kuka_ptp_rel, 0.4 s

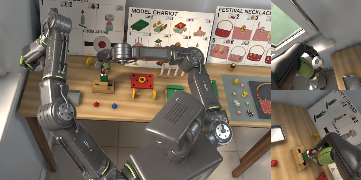R joints 108 15 -85 85 -106 83 -118, 546 16 139, 0 0 -100, 99 15 0, 1, tips 15 35 124, 16 58 126, 6 43 71, -10 40 63, -21 39 57. L joints 138 19 -124 53 96 -110 90, 547 288 300, 0 -1 -100, -26 -97 1, 32, tips 15 -24 124, 24 -71 126, 7 -70 124, -10 -43 56, -22 -42 51. Torso joints 222. Base. Camera -202 369 1132, 48 -35 -81, -49 -87 9

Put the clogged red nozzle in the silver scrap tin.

R: PTP_REL {A1 2.46, A2 -3.64, A3 1.54, A4 -5.52, A5 2.31, A6 1.40, A7 -3.05}
R: GRIP(0.4)
R: SET_index({index_x 0.3, index_y -1.3, index_z -0.6})
R: SET_middle({middle_x 0.1, middle_y 0.3, middle_z -4.0})
R: SET_ring({ring_x 0.1, ring_y -0.1, ring_z -3.2})
R: SET_little({little_x 0.4, little_y 0.7, little_z -2.4})
L: GRIP(16.9)
L: SET_thumb({thumb_x 0.4, thumb_y -0.4, thumb_z -0.4})
L: SET_index({index_x -1.1, index_y 0.0, index_z -0.6})
